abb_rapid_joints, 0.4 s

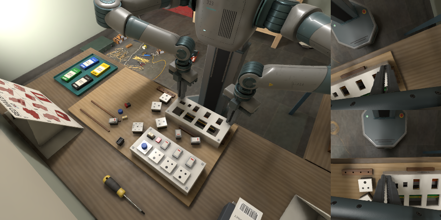R joints 96 15 -103 122 -91 77 -64, 435 7 75, 0 0 -100, 17 99 0, 7. L joints 103 55 -114 135 86 -75 64, 436 265 74, 0 0 -100, 25 97 0, 8. Torso joints 710. Base. Camera 950 320 727, -48 -39 -79, -60 80 -3
T_ROB_R: MoveAbsJ [96.1,14.8,-103.4,121.6,-91.3,76.9,-63.9], vmax, fine, tool0;
T_ROB_R: g_MoveTo 7.0;
T_ROB_L: MoveAbsJ [102.9,55.4,-114.1,134.7,85.6,-75.4,64.0], vmax, fine, tool0;
T_ROB_L: g_MoveTo 7.6;
Set_torso [709.9];
Set_base [0.0,0.0,0.0];

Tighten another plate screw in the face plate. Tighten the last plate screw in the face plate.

T_ROB_R: MoveAbsJ [95.4,14.9,-102.9,121.5,-91.6,77.5,-3.0], vmax, fine, tool0;
T_ROB_R: g_MoveTo 0.0;
T_ROB_L: MoveAbsJ [103.7,55.1,-115.1,134.6,85.7,-74.7,2.9], vmax, fine, tool0;
T_ROB_L: g_MoveTo 0.0;
Set_base [0.1,-0.1,0.0];
